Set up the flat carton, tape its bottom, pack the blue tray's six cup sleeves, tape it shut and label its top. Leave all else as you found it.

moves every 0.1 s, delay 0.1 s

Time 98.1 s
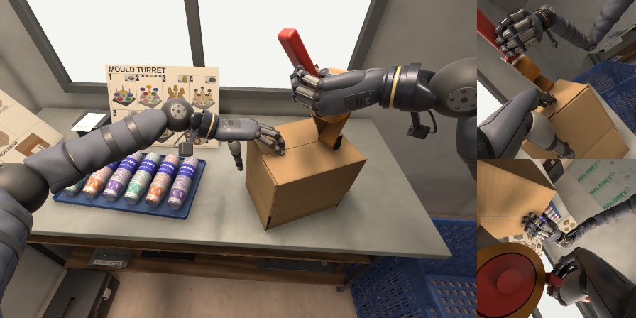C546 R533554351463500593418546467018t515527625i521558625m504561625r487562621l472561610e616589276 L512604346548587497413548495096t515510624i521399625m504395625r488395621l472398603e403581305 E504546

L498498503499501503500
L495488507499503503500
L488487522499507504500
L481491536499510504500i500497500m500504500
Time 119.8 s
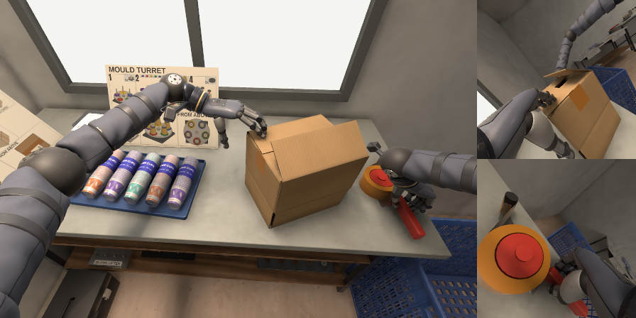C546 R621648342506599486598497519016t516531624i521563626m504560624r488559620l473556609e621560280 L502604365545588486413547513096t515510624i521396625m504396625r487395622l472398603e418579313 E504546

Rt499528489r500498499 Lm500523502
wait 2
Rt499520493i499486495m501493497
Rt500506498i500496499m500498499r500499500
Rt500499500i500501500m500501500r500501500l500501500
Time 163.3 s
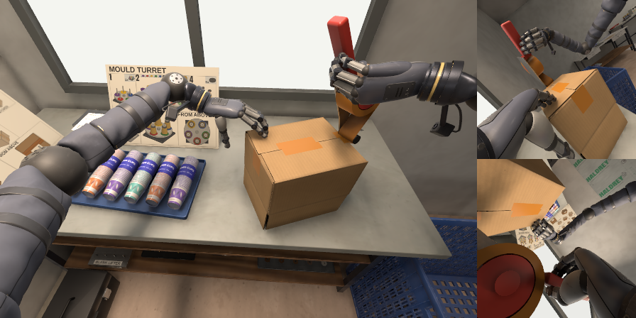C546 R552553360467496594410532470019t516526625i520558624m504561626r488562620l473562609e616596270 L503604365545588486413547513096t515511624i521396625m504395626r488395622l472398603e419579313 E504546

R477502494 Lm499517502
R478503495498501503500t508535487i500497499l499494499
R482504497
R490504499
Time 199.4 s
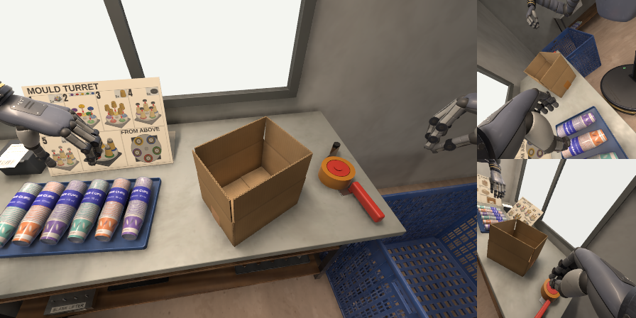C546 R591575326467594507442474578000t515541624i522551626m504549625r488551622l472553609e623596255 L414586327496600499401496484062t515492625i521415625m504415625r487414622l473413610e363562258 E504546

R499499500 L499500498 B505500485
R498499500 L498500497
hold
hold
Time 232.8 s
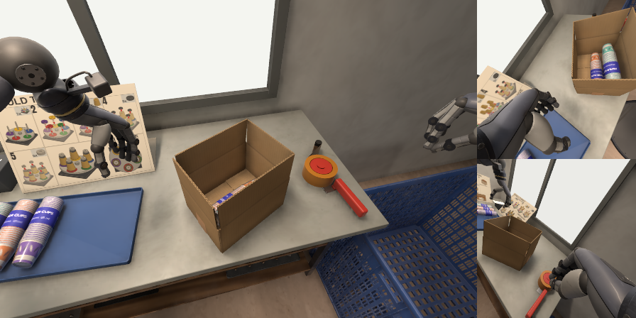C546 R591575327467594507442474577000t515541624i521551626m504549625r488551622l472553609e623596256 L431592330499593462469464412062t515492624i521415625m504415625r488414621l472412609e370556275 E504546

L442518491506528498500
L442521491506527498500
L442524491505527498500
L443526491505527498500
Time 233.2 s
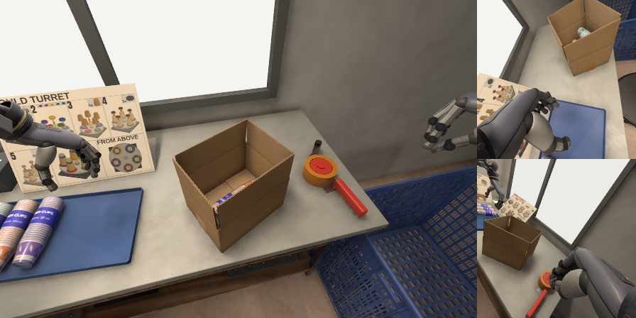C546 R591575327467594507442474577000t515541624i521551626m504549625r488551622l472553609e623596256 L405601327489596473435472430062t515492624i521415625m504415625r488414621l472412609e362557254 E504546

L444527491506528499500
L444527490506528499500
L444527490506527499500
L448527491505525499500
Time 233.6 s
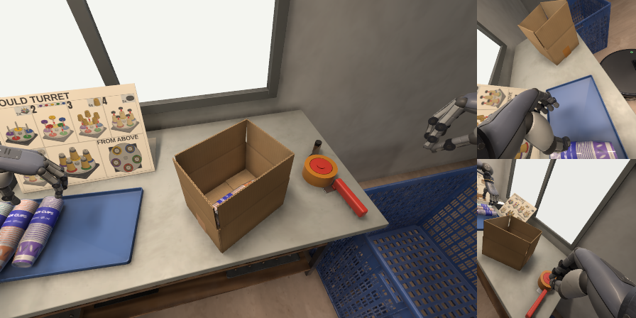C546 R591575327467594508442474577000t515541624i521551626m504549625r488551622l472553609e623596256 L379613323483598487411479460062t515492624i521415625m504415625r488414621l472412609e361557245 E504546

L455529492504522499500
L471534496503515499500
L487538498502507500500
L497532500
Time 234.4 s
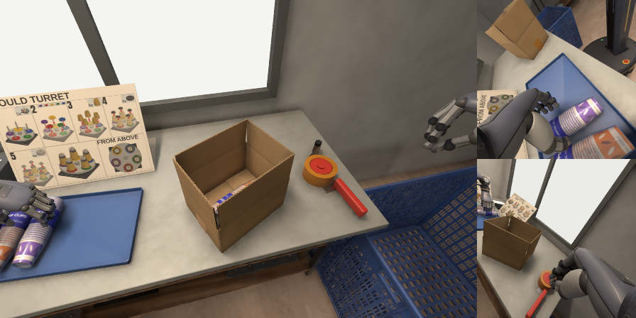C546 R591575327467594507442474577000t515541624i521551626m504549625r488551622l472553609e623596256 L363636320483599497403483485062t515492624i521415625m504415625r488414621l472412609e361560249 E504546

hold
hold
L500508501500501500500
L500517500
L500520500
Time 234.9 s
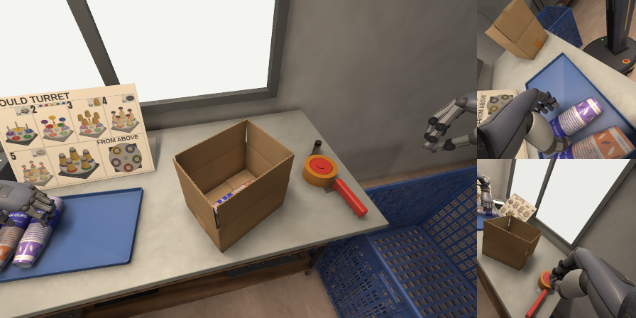C546 R591575327467594508442474577000t515541624i521551626m504549625r488551622l472553609e623596256 L363637321483598498403483486062t515492624i521415625m504415625r488414621l472412609e361560250 E504546

L500519500
L501516499
L501511499
L501506500
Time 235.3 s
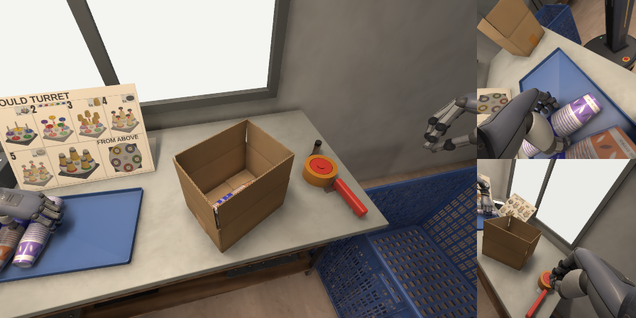C546 R591575327467594507442474577000t515541624i521551626m504549625r488551622l472553609e623596256 L363646320483598498403483486062t515492624i521415625m504415625r488414621l472412609e362562252 E504546

hold
hold
hold
Lt500490500i500508500m500508500r500509500l500507500
L500500500t500487500i500512500m500512500r500512500l500511500
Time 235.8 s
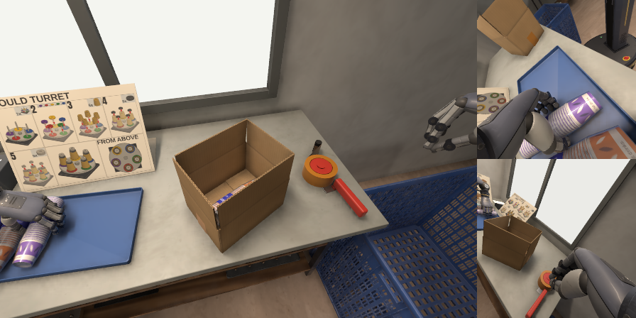C546 R591575327467594507442474577000t515541624i521551626m504549625r488551622l472553609e623596256 L363647320483598498403483486062t515492624i521415625m504415625r488414621l472412609e362563253 E504546

Lt500488500i500512500m500512500r500512500l500510499
Lt500499500i499501500m500499500r500500501l500504499
Lt500493499i499501499m500498499r500499500
Lt500488498i499502499r500501500
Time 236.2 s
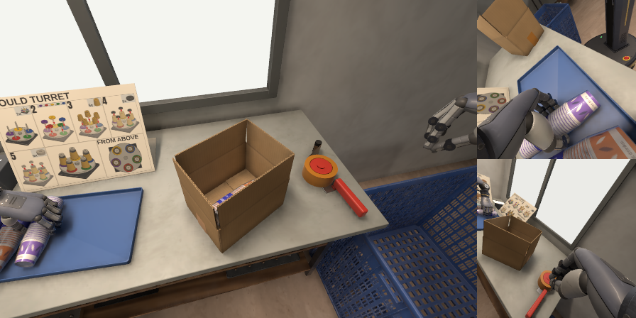C546 R591575327467594507442474577000t515541624i521551626m504549625r488551622l472553609e623596256 L363647320483598498403483486050t515488625i521423626m504423626r488424622l472424609e362563253 E504546

Lt500488498i500505499m500502499r500502499
Lt500489499i500508500m500504500l500501500
L500501500i500508499m500505500r500503499l500502500
Lm500504500r500502500
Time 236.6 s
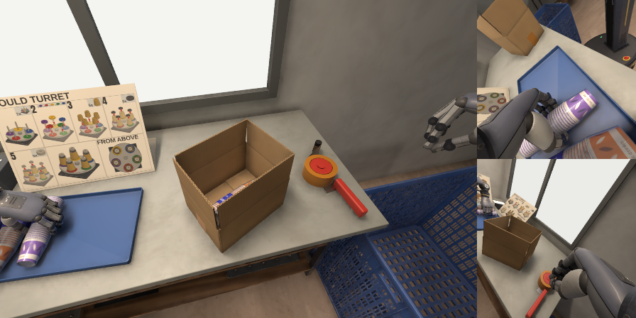C546 R591575327467594507442474577000t515541624i521551626m504549625r488551622l472553609e623596256 L363647320483598498403483486047t516484624i521421625m504421625r487423622l472424609e362563253 E504546

L500493500
L500479500t500489499m500502500
L504468501500498500500
L512464502500494500500
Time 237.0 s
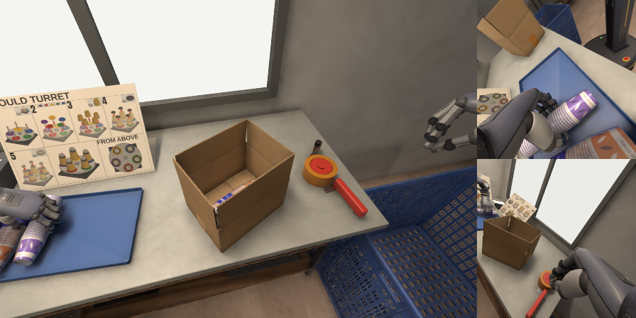C546 R591575327467594507442474577000t515541624i521551626m504549625r488551622l472553609e623596256 L363643320483599498403483486046t515484624i521423625m504423625r487424622l472425609e362562251 E504546

L526462505500487500500
L539460508500480500500
L546458510501476499500
L548458511501475499500
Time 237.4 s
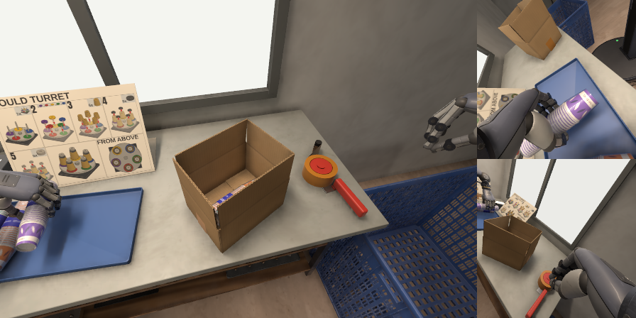C546 R591575327467594507442474577000t515541624i521551626m504549625r488551622l472553609e623596256 L374627323483598495407483468046t515483624i521423625m504423625r487424622l472425609e361557245 E504546

L549458511501474499500
L549458511501474499500
L549459511501474499500
L550461511500473499500
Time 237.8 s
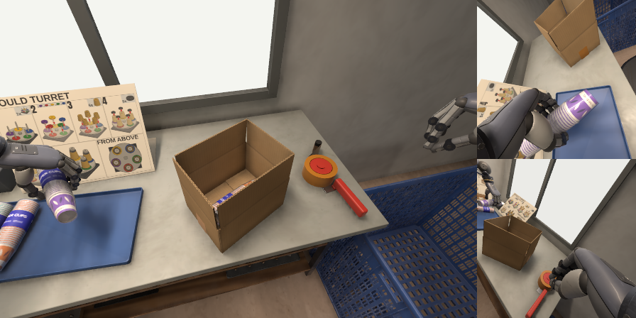C546 R591575327467594507442474577000t515541624i521551626m504549625r488551622l472553609e623596256 L395608327486599491426484435046t515483624i521423625m504423625r487424622l472425609e360555242 E504546

L552464511500473499500
L555468512501473499500e508505544
L557474513501472499500e514503554
L559480513501471499500e522501563
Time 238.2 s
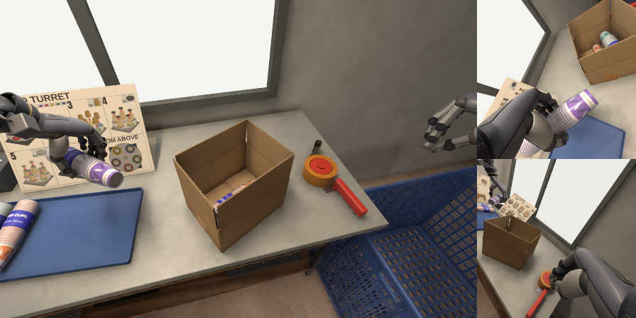C546 R591575327468594507442474577000t515541624i521551626m504549625r488551622l472553609e623596256 L418592332491599488457485411046t515483624i521423625m504423625r487424622l472425609e363558256 E504546

L562486513501471499500e531499569
L563492514501472499500e542496571
L563496514501472499500
L564498513501472499500e560488562
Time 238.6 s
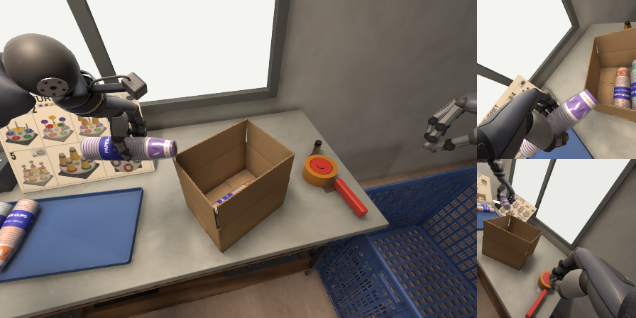C546 R591575327468594508442474577000t515541624i521551626m504549625r488551622l472553609e623596256 L445585338498599487499487401046t515483624i521423625m504423625r487424622l472425609e376557285 E504546

L565499512501472499500e563474552
L564499512501472499500t499490499i501506500m500503499r500502500e568460541
L563502512501473500500e570456530
L561509512502475500500e572458520
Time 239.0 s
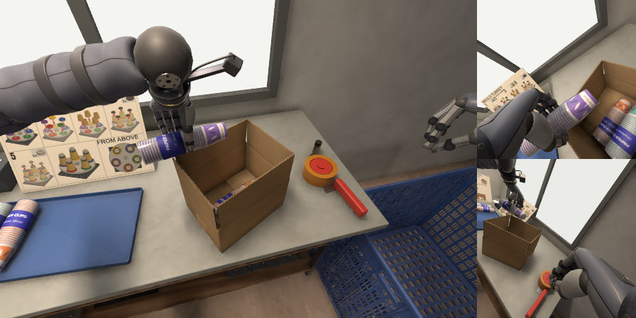C546 R591575327468594507442474578000t515541624i521551626m504549625r488551622l472553609e623596256 L474585344504599489540489409046t515483624i521422625m504423625r487424622l472425609e404546309 E504546

L548525509503481500500e562470511
L528545505504490501500e542494508
L510558503504497502500e521516508
L499560504503500502500e511527508
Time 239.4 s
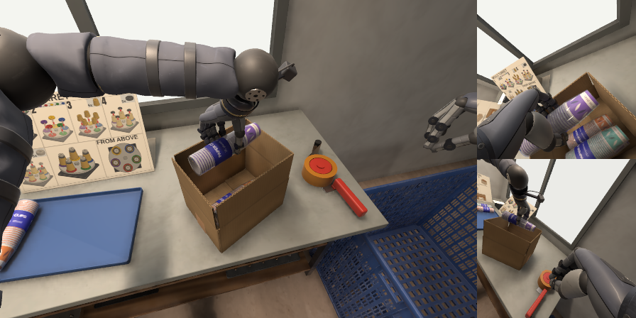C546 R591575327467594507442474577000t515541624i521551626m504549625r488551622l472553609e622596256 L494596348504600495564493424046t515483624i522423626m504423625r487424622l472425609e429535315 E504546

L496557505503500502500e508531507
L496554505503500502500
L496545503
L497532503
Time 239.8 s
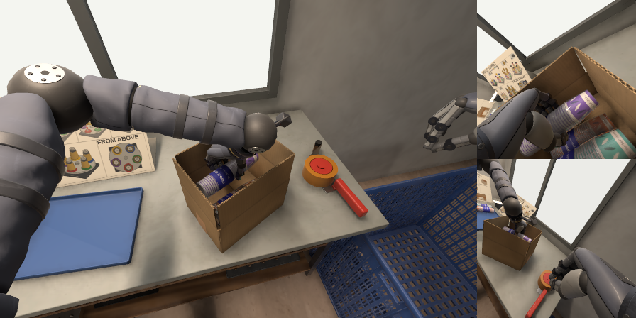C546 R591575327468594507442474577000t515541624i521551626m504549625r488551622l472553609e623596256 L493622351500600499565499424046t515483624i522423626m504423625r487424622l472425609e435548318 E504546

L497523503501500500500
L497519502
L498513502
L499505501t501490498
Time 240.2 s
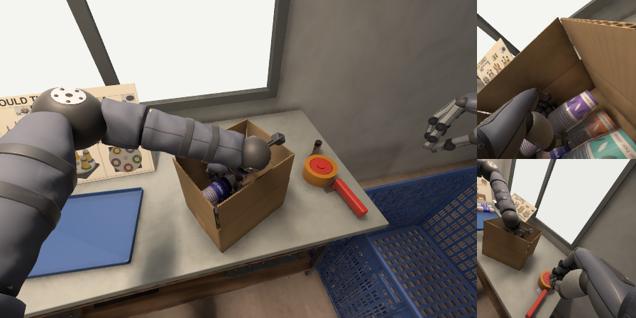C546 R591575327467594508442474577000t515541624i521551626m504549625r488551622l472553609e623596256 L492634352500600500564500424046t515483624i522423626m504423625r487424622l472425609e435555319 E504546

hold
hold
hold
L500499499t501493499i499504499m500502499
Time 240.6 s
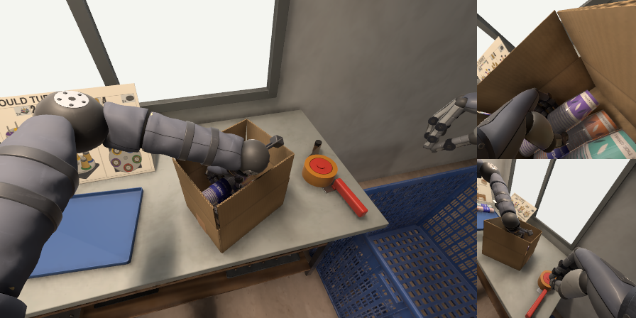C546 R591575327467594507442474577000t515541624i521551626m504549625r488551622l472553609e623596256 L492635352500600500564500424045t515483624i522423626m504423625r487424622l472425609e435556319 E504546

L501498499t500498500i500501500m500501500r500501500
L501498499t500501500i500499500m500499500r500499500l500499500
L501497498t500502500i501498500m500498500r500497500l500497500
L502493497t500503500i500497500m500496500r500496500l500496500
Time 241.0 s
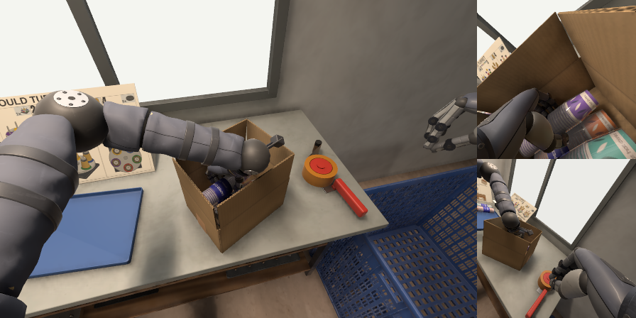C546 R591575327467594507442474577000t515541624i521551626m504549625r488551622l472553609e623596256 L492635352500600500564500424049t515485624i522422626m504422625r487423622l472425609e435556319 E504546

L502487497t500504500i500496500m500495500r500495500l500495500
L502483497t500506500i500494500m500494500r500493500l500490500
L503480497i500496500m500496500
L503469497499500499500
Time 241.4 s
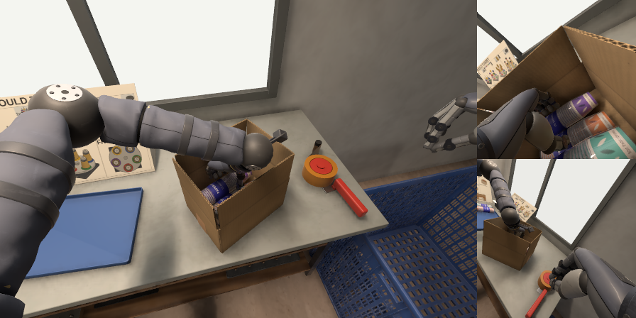C546 R591575327467594507442474577000t515541624i521551626m504549625r488551622l472553609e623596256 L493629351500600500564500424059t515490624i522416626m504416625r487416622l472415609e435553319 E504546

L503455497498500498500i499499500
L502445496497500498500e493468495
L501441495496501498500
L492440495496502497500
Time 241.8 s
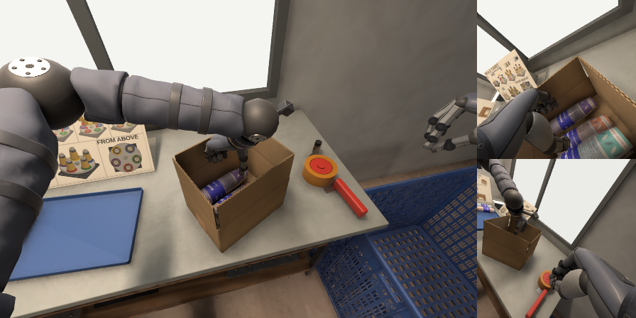C546 R591575327467594507442474577000t515541624i521551626m504549625r488551622l472553609e623596256 L494608349503600497564496424062t515492624i521415626m504415625r487414622l472413609e432544317 E504546

L480445495496505497500
L460466493496514498500
L443488490497522499500e431497474
L436499488499525500500e425504465
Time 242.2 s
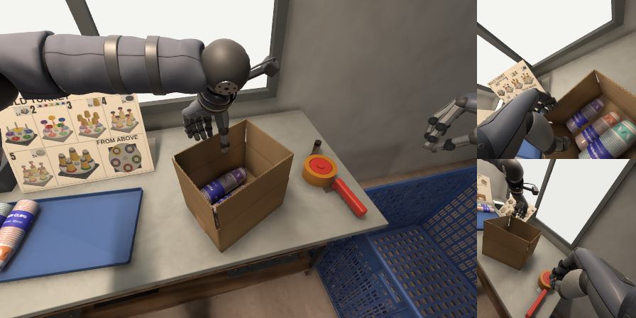C546 R591575327467594507442474577000t515541624i521551626m504549625r488551622l472553609e622596256 L482589346505599491552489415062t515492624i521415626m504415625r487414622l472413609e417534312 E504546

L436501487499525501500e427510457
L438501486499525501500
L438501487499526501500
L437503487498526501500
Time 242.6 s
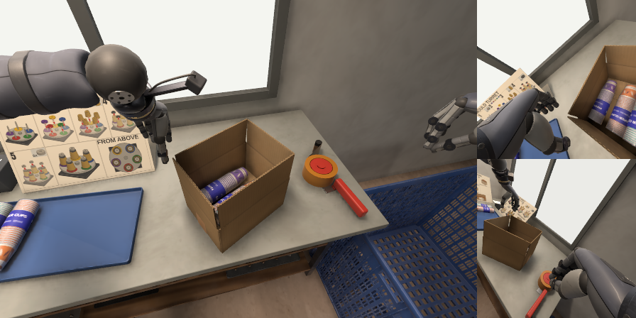C546 R591575327467594507442474577000t515541624i521551626m504549625r488551622l472553609e623596256 L454589340500599488516488402063t515492624i521415626m504415625r487414622l472413609e386538293 E504546

L436505487498526500500
L437507487499526500500
L438509487499525501500
L439512488499525501500
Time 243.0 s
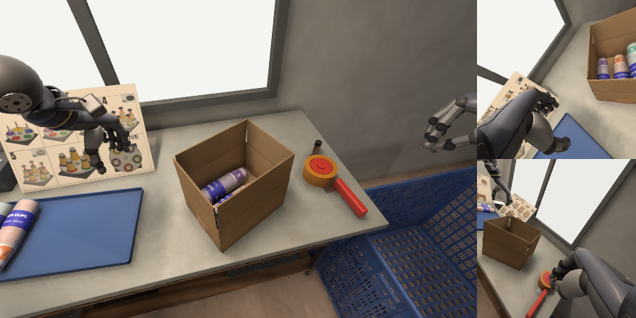C546 R591574327467594507442474577000t515541624i521551626m504549625r488551622l472553609e623596256 L426592334496599487477486404063t515492624i521415626m504415625r487414622l472413609e366550265 E504546

L441515488499525501500
L442518488499525501500
L442520488500525501500
L442522488500525501500
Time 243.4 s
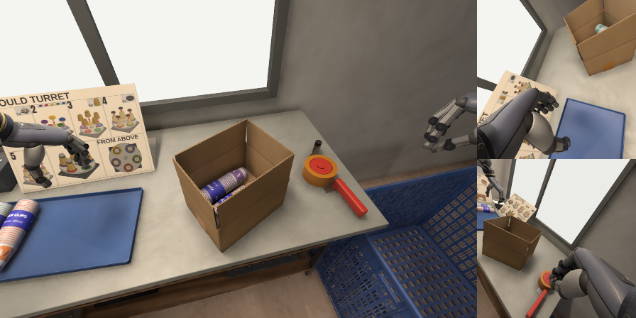C546 R591575327467594507442474577000t515541624i521551626m504549625r488551622l472553609e623596256 L400599329490599489443485419063t515492624i521415626m504415625r487414622l472413609e361557245 E504546

L443523488499525501500
L444523489499525501500
L444523489499525501500
L444524488499525501500
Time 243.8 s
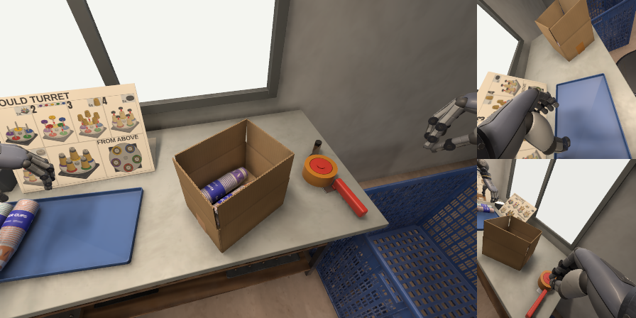C546 R591575327467594508442474577000t515541624i521551626m504549625r488551622l472553609e623596256 L374609324487599492418484446063t515492624i521415626m504415625r487414622l472413609e360558239 E504546

L444524488499524501500
L448524489500522501500
L455527491500520502500
L472532494500513502500
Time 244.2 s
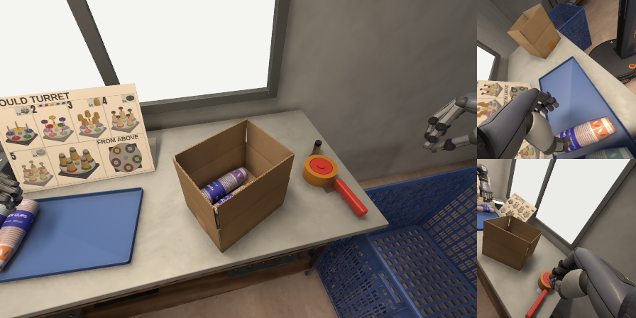C546 R591575327467594508442474577000t515541624i521551626m504549625r488551622l472553609e623596256 L351620319484599496404484477063t515492624i521415626m504415625r487414622l472413609e361558245 E504546

L488536498499506501500
L496531500e502501512
L499523500e501500508
L500512500e500500503
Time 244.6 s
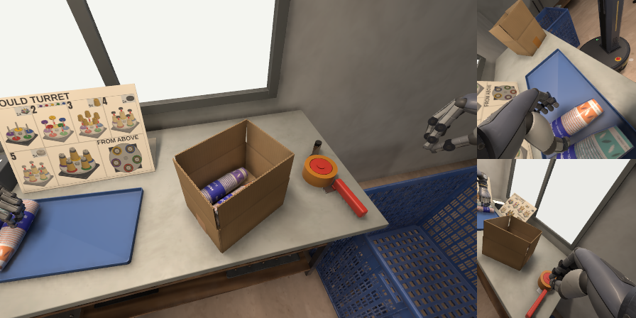C546 R591575327467594507442474578000t515541624i521551626m504549625r488551622l472553609e623597255 L345634318483598497403483486063t515492624i521415626m504415625r487414622l472413609e362559253 E504546

Le500499500
hold
hold
L500509499
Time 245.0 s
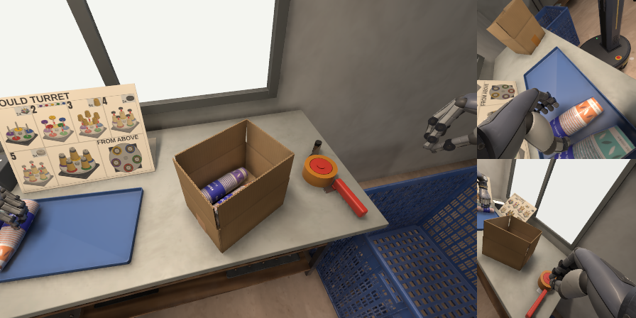C546 R591575327467594507442474577000t515541624i521551626m504549625r488551622l472553609e623596256 L345636318483598497403482485063t515492624i521415626m504415625r487414622l472413609e362559254 E504546

L500518499
L500520499
L501518500501501500500
L502515500
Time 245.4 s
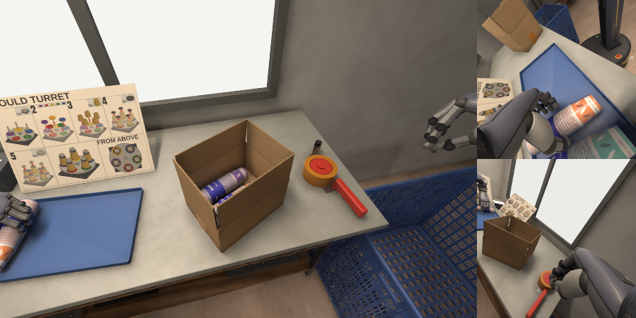C546 R591575327467594507442474577000t515541624i521551626m504549625r488551622l472553609e623596256 L346643318483598497403483486063t515492624i521415626m504415625r487414622l472413609e363560256 E504546

L501512500500500500500
L500506500
L500502500
hold
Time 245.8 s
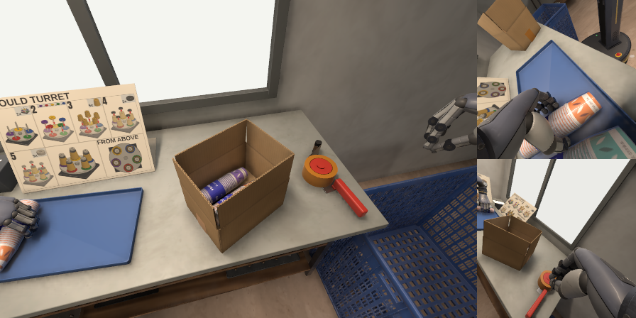C546 R591575327467594507442474577000t515541624i521551626m504549625r488551622l472553609e623596256 L346647318483598497403483486063t515492624i521415626m504415625r487414622l472413609e363561258 E504546

hold
Lt500494500i500503499m500504500r500504500l500505500
Lt500487500i500511499m500512500r500512500l500513500
Lt500487500i500512500m500512500l500513500
Lt500493500i500512500m500504500r500511500l500505500
L500500500t500496500i500499500m500499500r500501499l501499500
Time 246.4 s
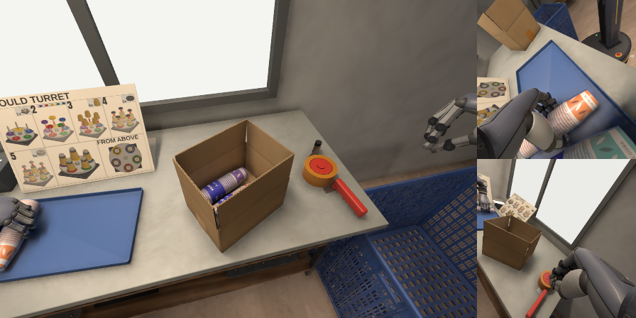C546 R591575327467594507442474577000t515541624i521551626m504549625r488551622l472553609e623596256 L346647318483598497403483486050t515487624i521422625m504422626r487423622l472424609e363561258 E504546

Lt500491499i500500499m500499499
Lt500486498i500501499m500501499
Li500504499
Lt500488499i500507500m500505500l500502500
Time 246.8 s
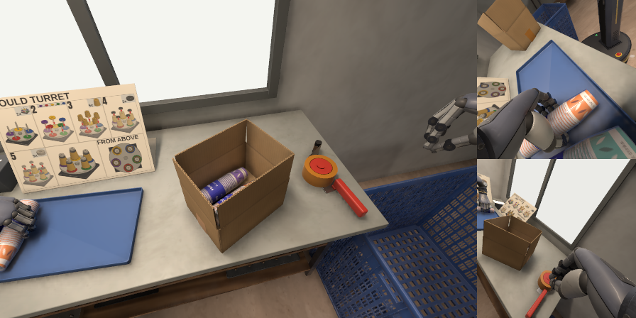C546 R591575327467594507442474577000t515541624i521551626m504549625r488551622l472553609e623596256 L346647318483598497403483486048t516484624i521421625m504421625r487423621l473424609e363561259 E504546

L500501500i500508500
L500499500t500490499
L500486500m500504499
L502473500500499500500
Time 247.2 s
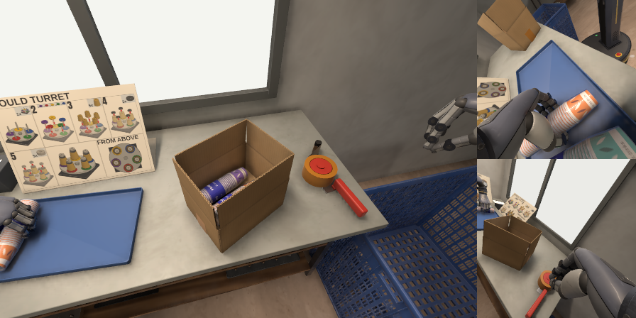C546 R591575327467594507442474577000t515541624i521551626m504549625r488551622l472553609e623596256 L346647318483598497403483486046t515483624i521422626m504422626r487423621l473425609e363561259 E504546

L510467501499496500500
L521465503499492501500
L536465507498486501500
L548466510497480501500
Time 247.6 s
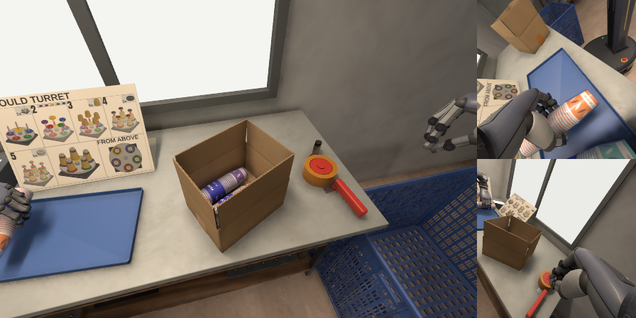C546 R591575327467594507442474577000t515541624i521551626m504549625r488551622l472553609e623596256 L352632319482598495404481477046t515483624i521423626m504423625r487423621l473425609e361559251 E504546

L553466511497478501500
L554465511497477501500
L554465511496477500500
L554466511496477500500
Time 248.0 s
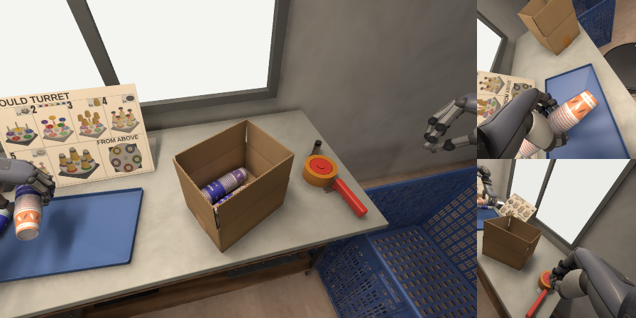C546 R591575327467594507442474577000t515541624i521551626m504549625r488551622l472553609e623596256 L376617323483597485417478448046t515483624i521423626m504423625r487423621l473425609e360558243 E504546

L554466511496477500500
L554466511497477500500
L554467510497477501500
Re500501500 L554468510496477501500e506486531
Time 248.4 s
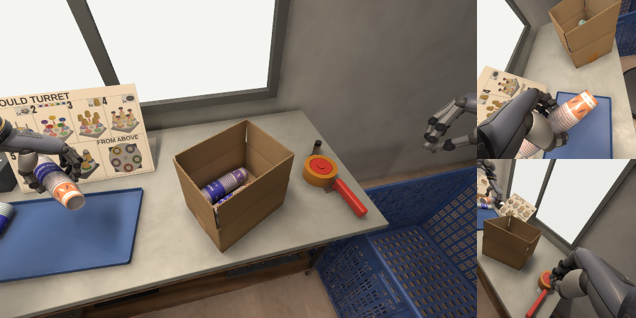C546 R591575327468594507442474577000t515541624i521551626m504549625r488551622l472553609e623596256 L400602328489596475440474425046t515483624i521423626m504423625r487423621l473425609e361556248 E504546

L556471511496476501500
L559473512496475501500
L560481512496475500500
L561485512497475500500e525475547
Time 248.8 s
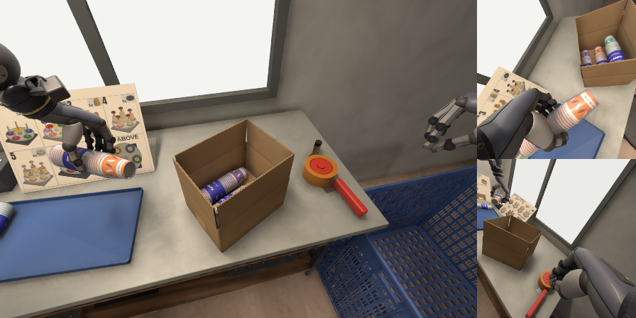C546 R591574327468594508442474577000t515541624i521551626m504549625r488551622l472553609e623596256 L425589332498594467470468410046t515483624i521423626m504423625r487423621l473425609e365549264 E504546

L562490511496474501500
L562493512496474501500
L562497512496474501500
L562499512496474501500e551478545
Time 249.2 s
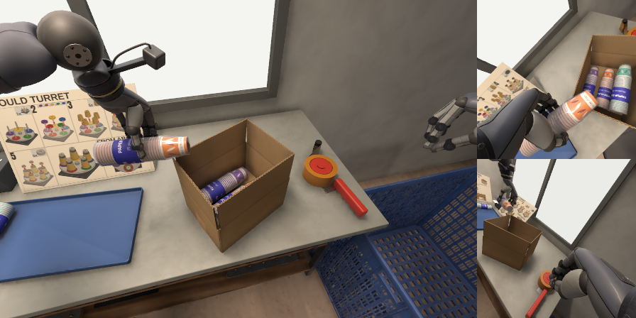C546 R591575327468594508442474577000t515541624i521551626m504549625r488551622l472553609e623596256 L453585337509593463507463407046t515483624i521423626m504423625r487423621l473425609e379538286 E504546

L563499511497474501500e556480541
L563499511497474501500e560483536
L562503511496475501500e562489531
L558509510497477501500e561496526
